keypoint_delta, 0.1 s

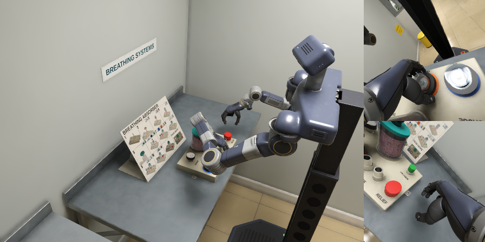R 327 1000 1485, 0 100 -1, -98 0 20, 50, tips 15 14 124, 24 79 125, 7 80 125, -9 40 66, -21 39 59. L 220 1041 1223, 0 100 0, -99 0 11, 72, tips 16 -3 125, 21 -90 126, 4 -91 125, -13 -90 122, -27 -90 109. Base. Camera 1928, 2 56 83, 100 -3 0

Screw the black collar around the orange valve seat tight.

R500500500t500500500i500500500m500500500r500500499l500500499 L501499500504499488496499511t500500500i500500500m500501500r500498500l499498499 B500500500
